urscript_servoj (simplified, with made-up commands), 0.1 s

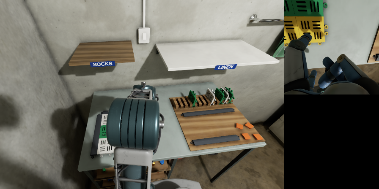R joints -81 94 14 115 9 51 117, 411 48 908, -2 -9 -100, -73 -68 8, 52, tips 0 -87 158, -24 0 96, 0 -17 125, -87 0 158. Torso joints 561. Base. Camera 23 151 1540, 73 -11 -67, -15 -99 0
servoj([-1.4059, 1.6423, 0.2385, 2.0091, 0.1528, 0.8882, 2.0358])
rq_move(173)
set_thumb([0.000, -0.087, 0.158])
set_index([-0.024, 0.000, 0.096])
set_middle([0.000, -0.017, 0.125])
set_ring([-0.087, 0.000, 0.158])
set_torso([0.561])
set_base([0.000, 0.000, 0.0000])

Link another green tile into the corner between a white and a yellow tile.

servoj([-1.3589, 1.6012, 0.2584, 1.9732, 0.3695, 0.8436, 1.8647])
rq_move(179)
set_index([-0.023, 0.000, 0.098])
set_middle([0.000, -0.020, 0.121])
set_base([0.000, 0.000, -0.0001])
